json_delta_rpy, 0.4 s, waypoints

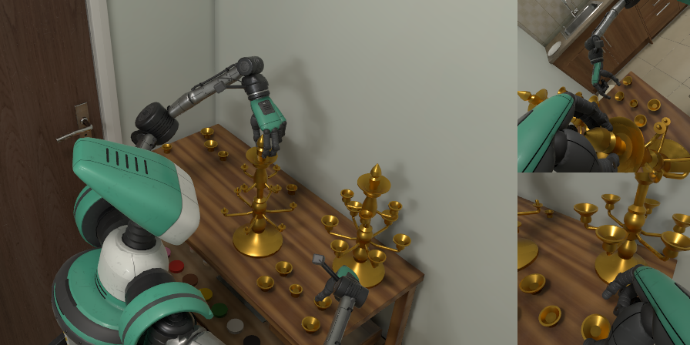R 535 -122 77, -22 45 -86, 88 48 3, 38, tips 15 11 125, 15 83 125, 6 44 74, -10 40 66, -21 39 60. L 492 186 335, 0 0 -100, -9 100 0, 27, tips 15 -25 124, 24 -67 125, 6 -68 125, -10 -40 66, -21 -39 59. Base. Camera -166 -1066 1336, 37 71 -61, 90 -44 4

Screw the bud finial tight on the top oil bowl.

{"right": {"position": {"x": -0.8, "y": 0.2, "z": 0.7}, "rotation": {"roll": 0.0, "pitch": -0.1, "yaw": 0.0}, "thumb": {"thumb_x": 0.0, "thumb_y": -0.1, "thumb_z": 0.0}, "index": {"index_x": 0.1, "index_y": 0.0, "index_z": 0.0}, "middle": {"middle_x": 0.0, "middle_y": 0.0, "middle_z": 0.1}, "ring": {"ring_x": 0.0, "ring_y": 0.1, "ring_z": 0.0}, "little": {"little_x": 0.4, "little_y": -0.7, "little_z": -0.1}}, "left": {"position": {"x": -2.4, "y": 1.2, "z": 0.5}, "rotation": {"roll": -0.3, "pitch": -0.3, "yaw": 52.8}, "grip": 0.31, "thumb": {"thumb_x": 0.1, "thumb_y": 1.2, "thumb_z": 1.0}, "index": {"index_x": 0.0, "index_y": -2.0, "index_z": 0.0}, "middle": {"middle_x": 0.0, "middle_y": -1.0, "middle_z": 1.0}, "ring": {"ring_x": 0.0, "ring_y": 0.2, "ring_z": 0.9}, "little": {"little_x": 0.0, "little_y": 0.2, "little_z": 1.0}}}
